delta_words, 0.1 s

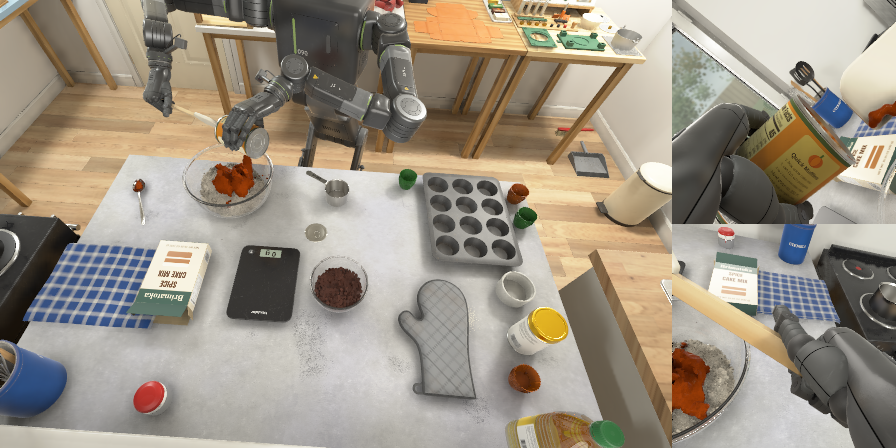R -443 653 828, 33 93 -17, -45 -1 -89, 0, tips 65 98 76, 23 44 58, 5 45 53, -13 42 47, -28 38 45. L -210 578 640, -25 79 -55, 63 57 54, 57, tips 17 -10 123, 21 -84 124, 4 -81 125, -12 -82 121, -28 -87 109. Base. Camera 865, 3 82 57, 100 -4 0

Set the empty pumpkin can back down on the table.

R left 9 up 1 near 10 tipnear 13 cw 3 tipleft 10t500497504i501501498m500502500r500501500l500500500 L right 1 down 2 away 3 tipaway 9 ccw 2 tipright 6 close 15t501460491i500523497m499511498r500504499l500501500 B500500500
